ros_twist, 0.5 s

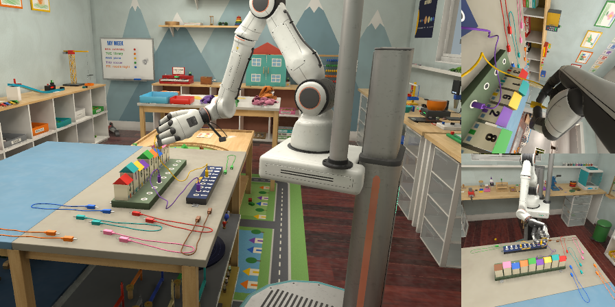R 616 141 953, 86 17 -48, -16 99 7, 0, tips 24 52 154, 26 81 156, 9 64 89, -14 61 79, -31 59 72. Base. Camera -275 1303 1338, 43 -86 -28, -89 -45 2

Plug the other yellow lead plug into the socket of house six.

twist: {linear: {x: 0.032, y: 0.056, z: -0.208}, angular: {x: 0.04, y: 0.19, z: -0.28}}
gripper: {position: 0.000}
thumb: {thumb_x: 0.000, thumb_y: 0.000, thumb_z: 0.000}
index: {index_x: 0.000, index_y: 0.000, index_z: 0.000}
middle: {middle_x: 0.000, middle_y: 0.000, middle_z: 0.000}
ring: {ring_x: 0.000, ring_y: 0.000, ring_z: 0.000}
little: {little_x: 0.000, little_y: 0.000, little_z: 0.000}
cmd_vel: {linear: {x: 0.000, y: 0.000}, angular: {z: 0.000}}
